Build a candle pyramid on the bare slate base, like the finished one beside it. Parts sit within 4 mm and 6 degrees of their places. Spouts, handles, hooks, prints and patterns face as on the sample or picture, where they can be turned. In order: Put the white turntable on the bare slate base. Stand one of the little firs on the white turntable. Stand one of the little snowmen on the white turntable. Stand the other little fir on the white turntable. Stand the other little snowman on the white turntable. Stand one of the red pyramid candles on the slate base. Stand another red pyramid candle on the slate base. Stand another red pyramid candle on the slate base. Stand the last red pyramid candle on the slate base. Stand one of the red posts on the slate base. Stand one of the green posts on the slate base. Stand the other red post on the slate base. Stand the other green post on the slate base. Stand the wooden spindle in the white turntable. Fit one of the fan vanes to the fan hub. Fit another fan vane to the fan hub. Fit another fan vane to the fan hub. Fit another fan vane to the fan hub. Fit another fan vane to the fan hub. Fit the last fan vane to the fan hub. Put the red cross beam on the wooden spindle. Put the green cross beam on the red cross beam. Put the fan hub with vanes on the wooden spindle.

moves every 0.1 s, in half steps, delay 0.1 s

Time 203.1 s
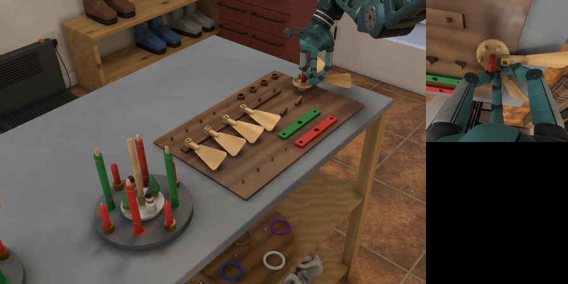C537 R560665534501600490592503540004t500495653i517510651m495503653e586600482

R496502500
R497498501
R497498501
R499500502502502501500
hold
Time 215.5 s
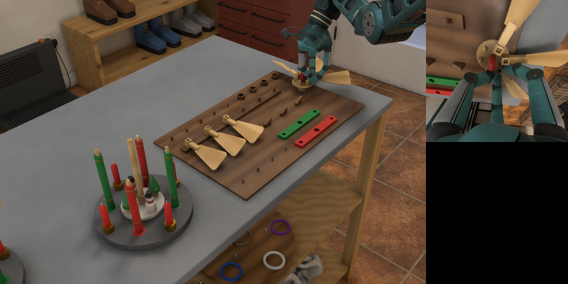C537 R559665534504600494591499542002t500495652i518511651m497501651e585602480

Rt500523485i476486485m524486479
Rt500519488i479488489m520488484
Rt500509494i491495495m509495493
Rt500497500i508504499m495503501
Rt500497500i507504498
Rt500497500i507504498
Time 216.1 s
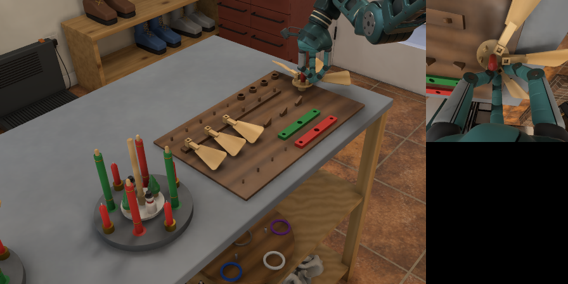C537 R559665534504600494591499542006t500494652i520512651m496502651e585602480

Rt500498500i505503500m499501501
Rt500497501i501501502
R498500499t500497501i499499502
hold
Rt500497501i498499500
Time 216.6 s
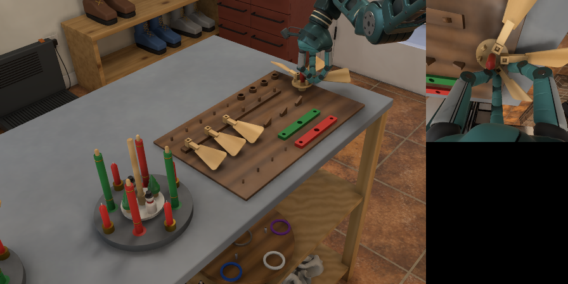C537 R560664534504600494591499542015t500492652i527515651m492504653e585602480

Rt500498502
hold
Rt500499502
Rt500499501
Rt500499500
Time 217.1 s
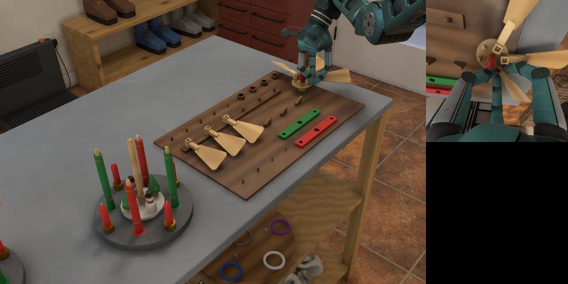C537 R559664534504600494591499542014t500491653i525514651m492504653e585602480

R499490502t500499499
R498474499t500499498
R495468479503506499500
R490472450503512499500t500501500i500500501
R471484426502518501500
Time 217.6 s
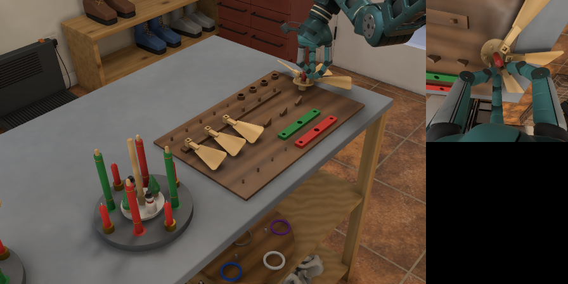C537 R559660533504600495592498540015t500491652i525514651m492504653e585604478

R450492415502524501500i500500501
R433500417502526501500
R422504425502526501500
R416506433502524501500
R414506441502524501500
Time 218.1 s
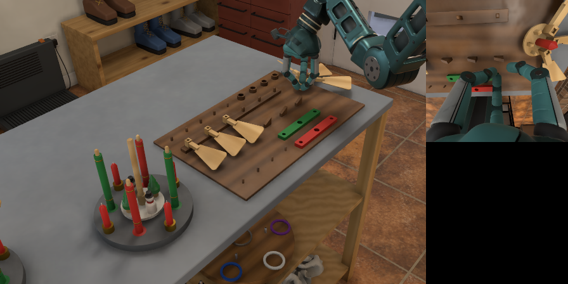C537 R547658514503600497597498523014t500491653i525515652m492504653e582618458

R409506445502524501500
R405508448502524501500
R404510454502524501500
R402510459503526504500
R401510466503528504500
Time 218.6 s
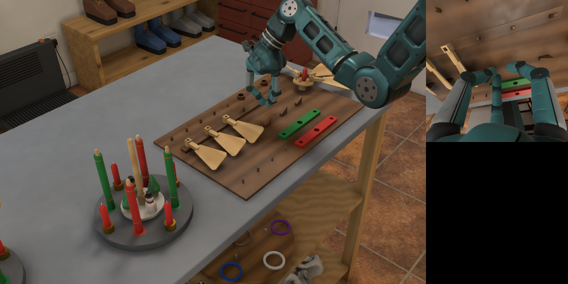C537 R522660499502600498600498500014t500491653i525515652m492504653e574621448

R401512468504528502500
R417516477502522501500
R437520487501516503500
R464526495501510503500
R489530499
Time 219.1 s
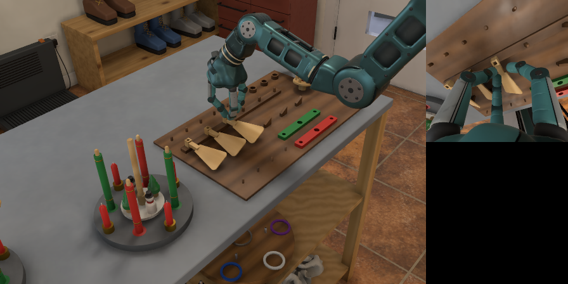C537 R496664491501600499597499476014t500491653i525514652m492504653e563618446

R502520501
R502508501
hold
hold
hold
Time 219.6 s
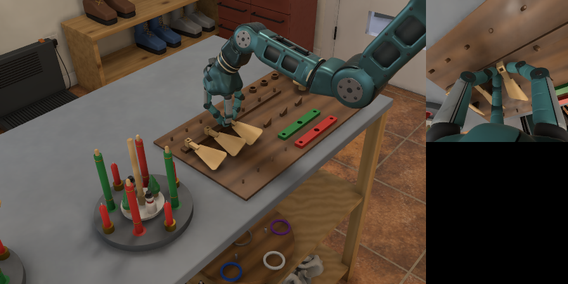C537 R494668491500600500597500474014t500491653i525515652m492504653e563618445

R504500502500504500500t500504500i497498501m504498500
R504500505500508500500
Ri496498500
Rt500503499i495497500
Ri495497500
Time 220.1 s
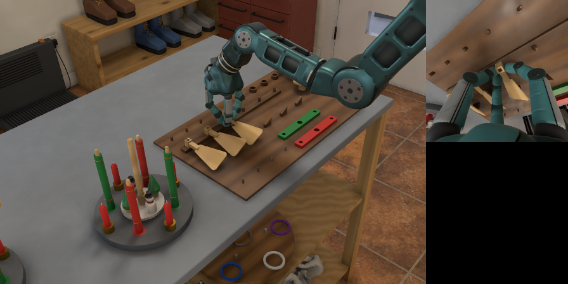C537 R495668491500600500596500471011t500493654i522513653m493504654e563618445

Ri499499500
Rt500512494i488493494m515491491
Rt500520488i478487487m525486482
Rt500522486i476486485m527485479
R498498499t500521487
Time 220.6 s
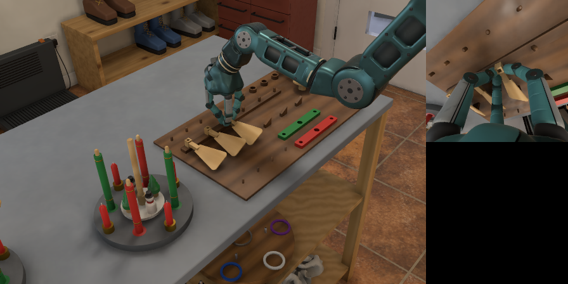C537 R495668491500600500596500471006t500494653i519511652m495503654e563618445

R498484499i478487487
R502470501t500522486i477487486m527484478
R517464511499502502500t500524484i474485483m530483475
R537468524496504503500t500523485i475486485m528484477
R561476539494508503500t500521487i479488487m525485480
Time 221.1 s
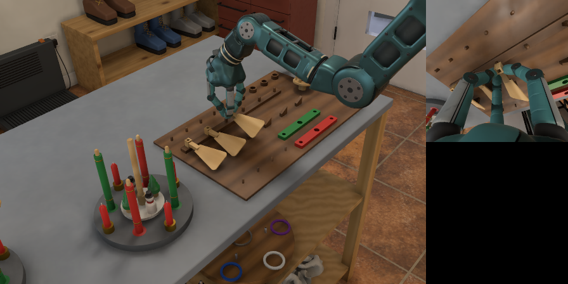C537 R497662493499600499595501470005t500494653i518510651m495503653e563618446

R577482552493510505500
R583486557493510505500
R584488555493512505500
R584490555493512505500
R584492555493512505500
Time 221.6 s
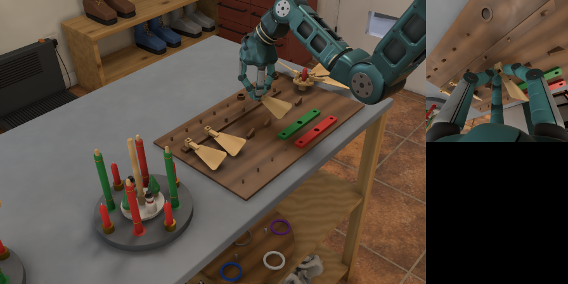C537 R518658506493600493592504461005t500494653i518510651m495503653e573619450

R583492557491512504500
R583492557491512504500
R585494558492512503500
R583496557492512503500
R578498553492512503500
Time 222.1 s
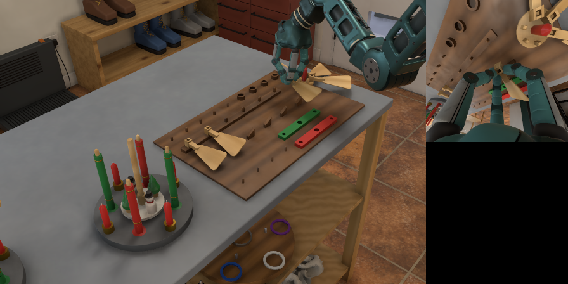C537 R541656521488598487587504450005t500494653i518510651m495503653e582618459

R571502546494510503500
R552508534496508503500
R532510521497504501500
R513508509
R503506504
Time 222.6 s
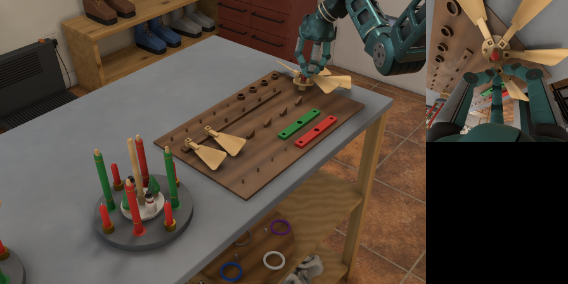C537 R555658531484597483583504444005t500494653i518510651m495503653e588614466

hold
R500502500
hold
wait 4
R498500499497502501500
R497500501494506499500
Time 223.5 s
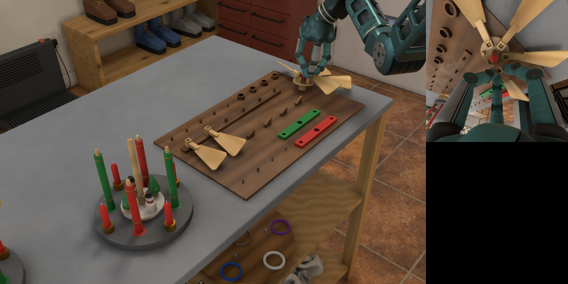C537 R555658531484597483583504444005t500494653i518510651m495503653e588614467

R498500504490508497500
R498500504490510497500
R498502504492508498500
R499504502
R499506497
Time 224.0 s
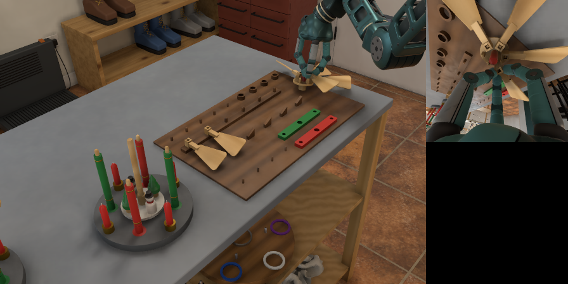C537 R555659531484596476579498439005t500494653i518510651m495503653e588612469

R498508495503500499500
R497510494506500497500
R497510494509500496500
R497510494510500494500
R497512494511500492500t500524484i475485484m529483475
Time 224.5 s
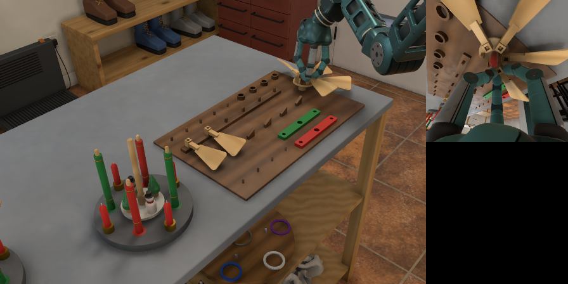C537 R554661530487597481579499438005t500494653i518510651m495503653e587614467

R496512495511500492500t500527482i472484481m532482471
R496514495511500492500t500528481i470483480m533481470
R497514496513500493500i470483479
R497514496509500496500
R498516499504500497500
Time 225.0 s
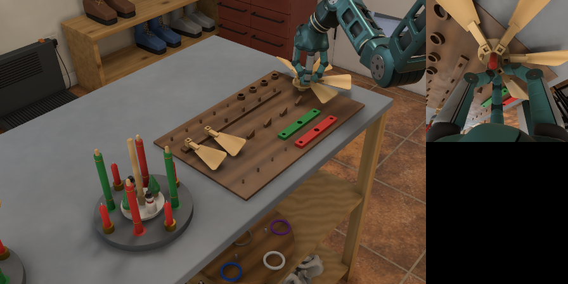C537 R553663529493599492579500438002t500495652i518511651m497501652e586617460

R502514501501496498500
R504508502500492500500
R505504503500486500500
R507502504498478499500
R509502505498470499500
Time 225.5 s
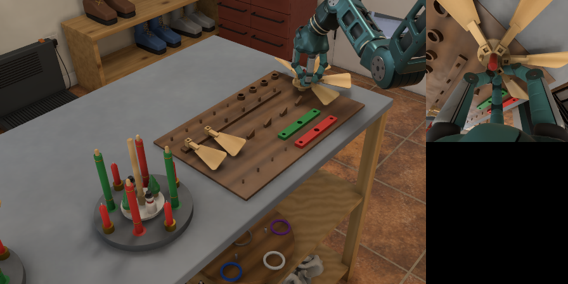C537 R554664529495600493583500445002t500495652i518511651m497501652e586618460

R511502506499466502500
R510502507499466502500
R510504507500466500500
R508502506500464500500
R508502506500464500500m530483472
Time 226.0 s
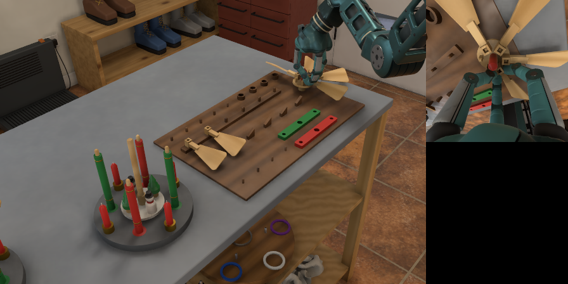C537 R556664530497600491596501473002t500495652i518511651m498501652e587614465

R505502507500464500500
R505502507498464499500
R505502507498466499500
R504502509500466500500
R504502509500464500500t500524484i473484483m527484476
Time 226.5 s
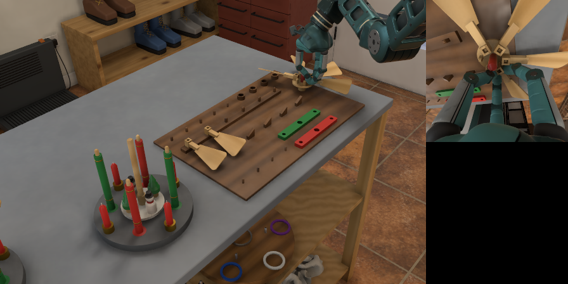C537 R558664532500600490600500505002t500495652i518511651m498501652e586609472

R504502509500464500500t500526481i470483479m530483472
R504502509500466500500
R503502508500468500500
R501502507498474499500t500526482
R500502504498480499500
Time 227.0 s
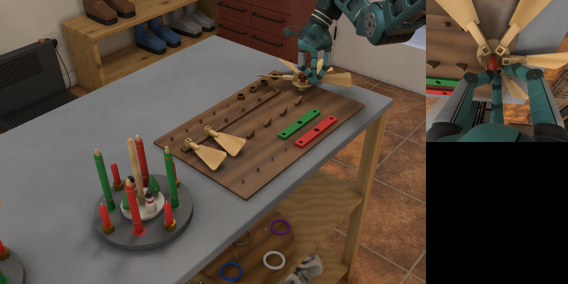C537 R559664534503600491593500536002t500496652i518511651m498501652e585602480

R498502504
R499502502500502500500t500524484i473484482m527484476
R500504500500508500500t500526482i470483479m530483472
R500508500
R498510499
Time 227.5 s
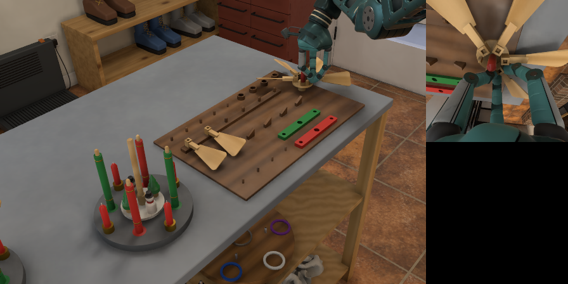C537 R560665534503600491592500540002t500495652i518511651m498501652e585600482

R498510499498500499500
hold
hold
hold
R498502499
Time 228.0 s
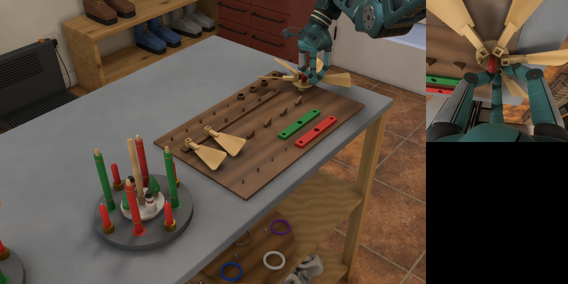C537 R560665534504599491592500539002t500495652i518511651m498501652e585600482

R497498501500500500500
R497498501
R498498499
hold
Rt500522485i475485484m526485478
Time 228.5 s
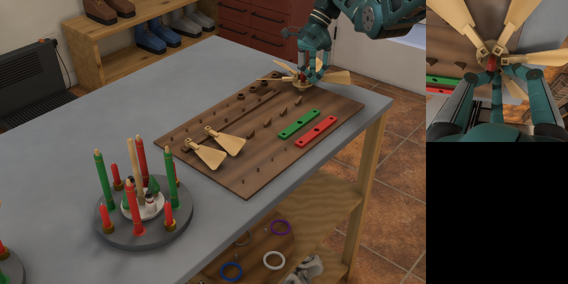C537 R559665534504600491592500540002t500495652i518511651m498501652e585600482

Rt500519488i478488488m522487482
hold
hold
Rt500521487i476486486m524486481
Rt500509494i489494494m512493491
Rt500497500i508504499m495503501
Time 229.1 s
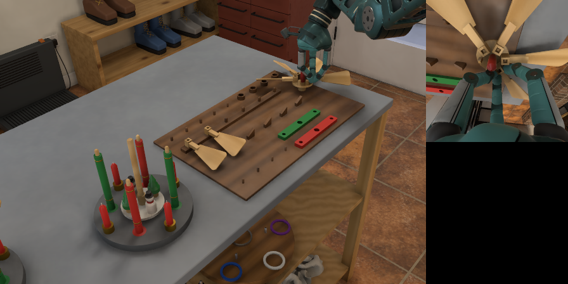C537 R559665534504600491592500540003t500495653i519511651m498501652e585600482

Rt500497500i507504499
Ri507504498
Ri506503500
Rt500498500i501501501
Ri499499502
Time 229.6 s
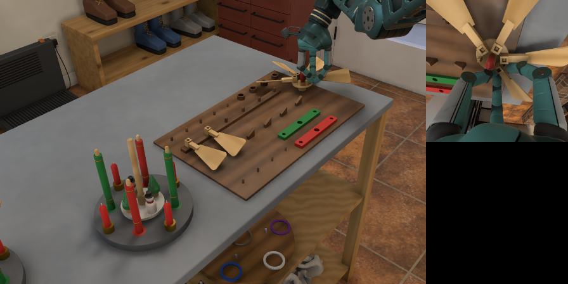C537 R559664534504599491592500540015t500492652i526515650m493504653e585600482

Rt500497500
Rt500498501
hold
Rt500498502
hold
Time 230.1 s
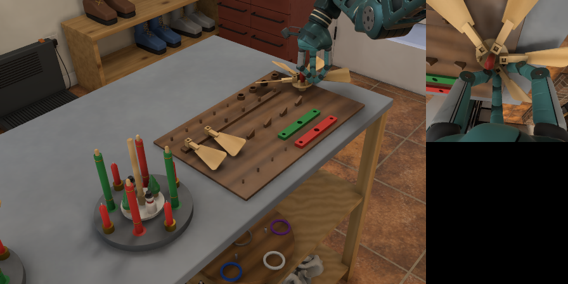C537 R560664534504599491592500540015t500491652i525515652m492504653e585600482

Rt500499503
Rt500499502
R499488502t500499501
R498472499500502500500t500498499
R489462483500506500500t500499498
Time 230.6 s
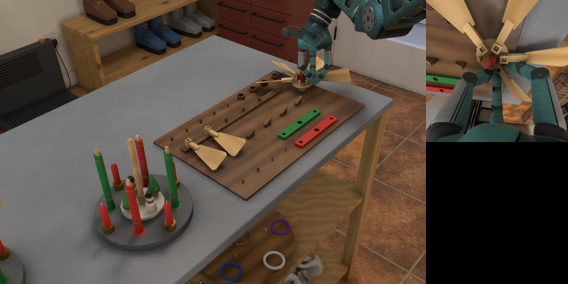C537 R559663534504600491592500540015t500491654i525515652m492505653e585600482

R475458462503510499500t500500498
R453468439503516499500t500501499
R433484426503520499500t500501500i500500501
R419498426503520499500
R415504430503520499500
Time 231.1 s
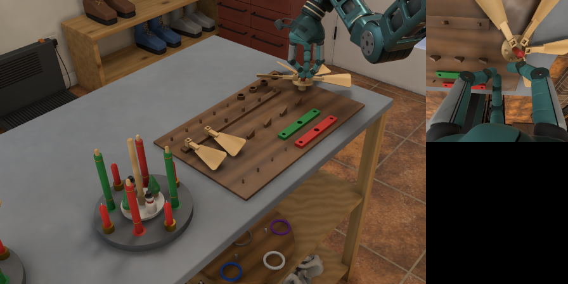C537 R550655523503600493596499529015t500491652i525515652m492505653e582610470

R413506434502520501500
R413508434502520501500
R412508435504520502500
R410510439504520500500
R407510440504520500500
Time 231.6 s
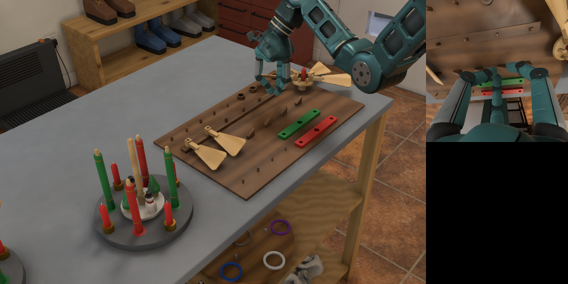C537 R526656505502600495599498510015t500491653i525515653m492505653e574618455

R407512440504520502500
R408512443504522502500
R408514443504522502500
R407514444504522502500
R409516445503524504500
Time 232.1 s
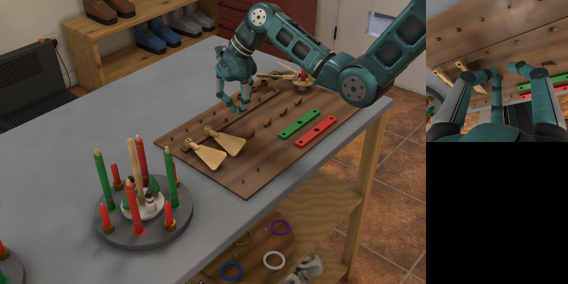C537 R503659491502600498600498493015t500491653i525515653m492505653e565618446

R423520453503522504500
R442524465504516502500
R467526481502508501500
R489530494
R500522500
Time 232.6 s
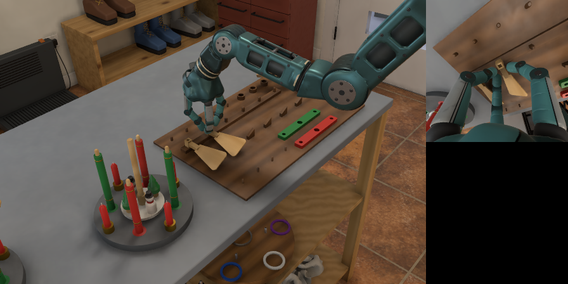C537 R483666479501600500597499475015t500491653i525515653m492505653e556616441

hold
hold
hold
hold
R504500502500502500500t500504500i496497500m504498500
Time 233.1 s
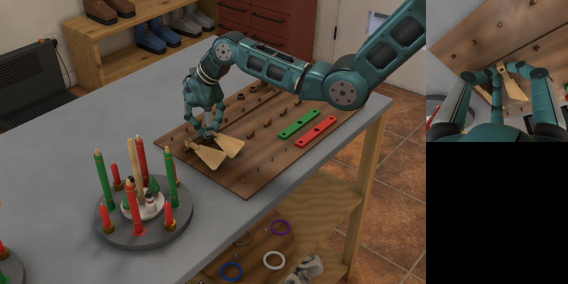C537 R483668479500600500597500475015t500491653i525515653m492505653e557616441

R505500503500504500500t500505500i495497500
Rt500504500i495497500m504498499
Ri495497499
Ri498499500
Rt500512493i487493494m515491490
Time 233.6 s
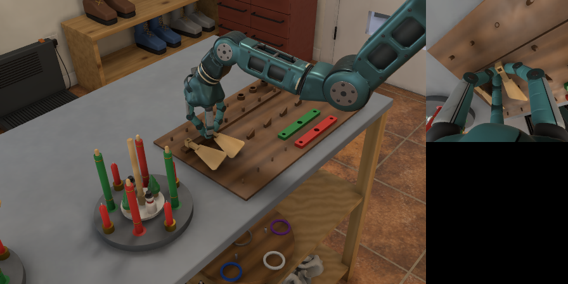C537 R483668479500600500596500473010t500493654i521512653m493504654e557616441

Rt500522487i476486486m527485480
Rt500528480i468482477m534480469
Rm533481470
R500496500i471483479
R498484499i471483480
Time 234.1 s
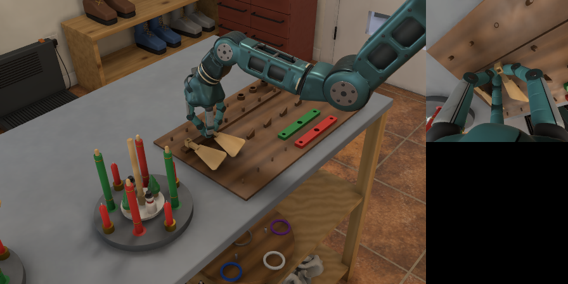C537 R483669479500600500596500473005t500494653i518510651m495503653e557616441

R503470504
R519464515497502501500
R542468531496504503500
R563476547495506502500t500522486i477487486m527484478
R577484559493508501500t500520488i479488488m525486481
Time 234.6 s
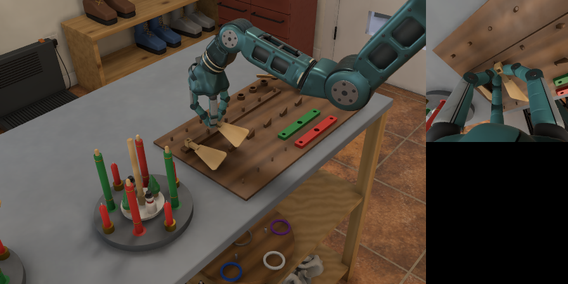C537 R488662482499600499596501472005t500494653i518510651m495503653e559617442

R584488564493510501500
R584490564493510501500
R584490564493510501500
R585492563493510501500
R585492563493512501500
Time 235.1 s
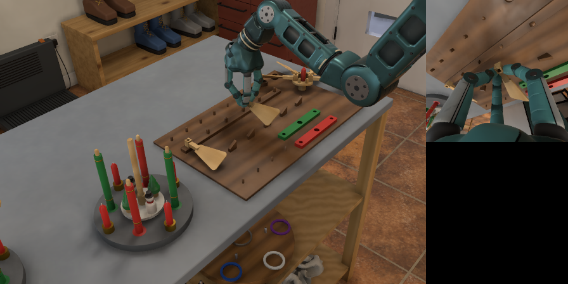C537 R507658497497600493593500464005t500494653i518510651m495503653e569619449

R585494563493512501500
R582494563493512501500
R582494563491512500500
R582494563491510500500
R585496563493510501500
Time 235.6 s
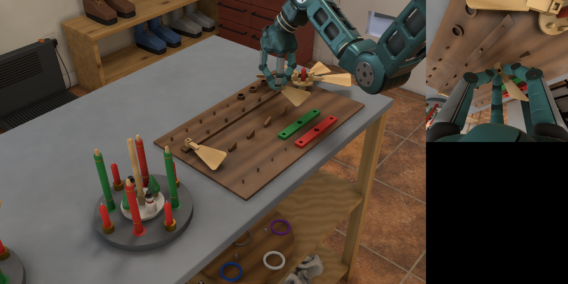C537 R530656514494599487589499454005t500494653i518510651m495503653e578617458

R581498561494510499500
R573502554494510499500
R552508539496508500500
R533510524
R514508512
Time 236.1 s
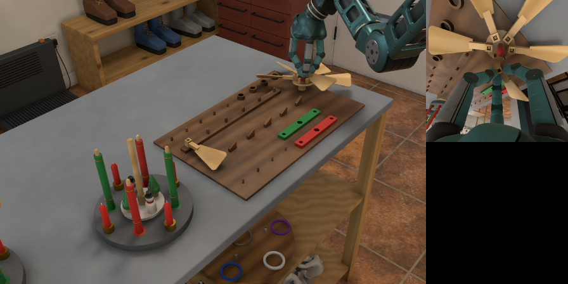C537 R552657530492598480584496446005t500494653i518510651m495503653e585612468

R504506505
hold
R498502499
hold
hold
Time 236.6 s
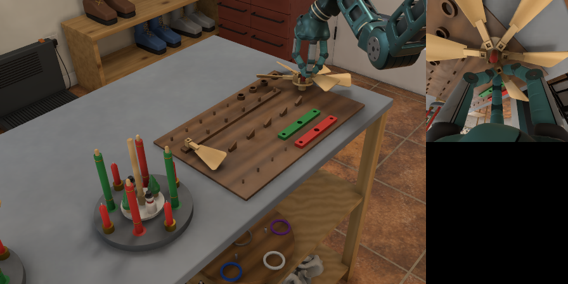C537 R554658531492598480584496446005t500494653i518510651m495503653e586612469

R500500500
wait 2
R500502500497504501500
R499504497497512501500
R499504497499514502500
R499504497499508502500
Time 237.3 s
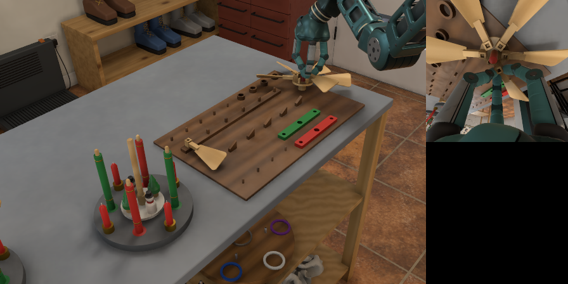C537 R554659531491597479581495441005t500494653i518510651m495503653e586612469

R501506498500502500500
R499508497503500499500
R497512496505500498500
R498512495508500497500
R499512493511500497500t500522486i478487486m526485479
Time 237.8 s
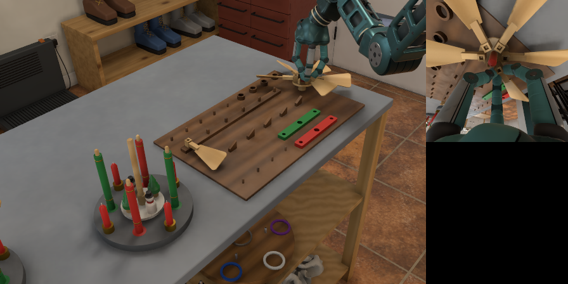C537 R553661530490598482579497439005t500494653i518510651m495503653e586613467

R498512495511500497500t500524484i475485484m529483476
R497514496511500497500t500526482i472484481m531482472
R499514497511500497500t500527481i471483479m533481470
R500516496509500496500
R499516497i471483480
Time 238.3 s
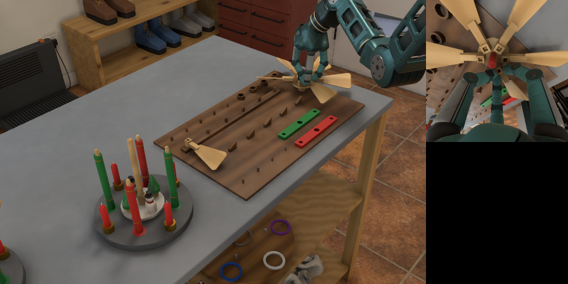C537 R553663529493599492579500439004t500494653i517510651m495503653e586617460

R501516498
R502512501500496500500
R503504504502490501500
R506502505500480500500
R509504505500474500500
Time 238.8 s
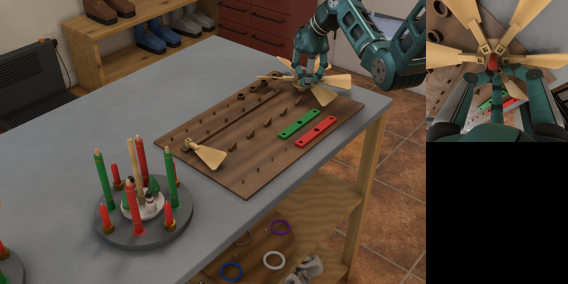C537 R553664528494600494581501442004t500494653i517510651m495503653e586618458

R511504506500468500500
R511504506498466499500
R511504508498464499500
R510504507500464500500
R509504509500464500500
